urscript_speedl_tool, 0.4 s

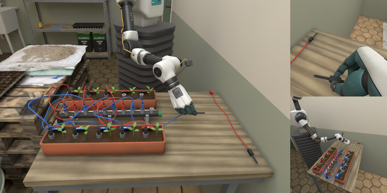R 212 495 665, 54 84 10, 14 3 -99, 1, tips 15 34 124, 16 57 125, 6 45 63, -10 41 57, -22 41 51. Base. Camera 586, 1 53 85, 100 -1 0

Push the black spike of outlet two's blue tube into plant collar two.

speedl(in_tool([-0.031, -0.094, -0.168, -0.03, -0.75, 0.21]), a=5)
rq_move(255)
set_thumb([0.004, 0.031, -0.020])
set_index([0.006, -0.028, -0.022])
set_middle([0.000, 0.000, 0.000])
set_ring([0.002, 0.005, -0.003])
set_little([0.000, 0.000, 0.000])
set_base([0.000, 0.000, 0.000])
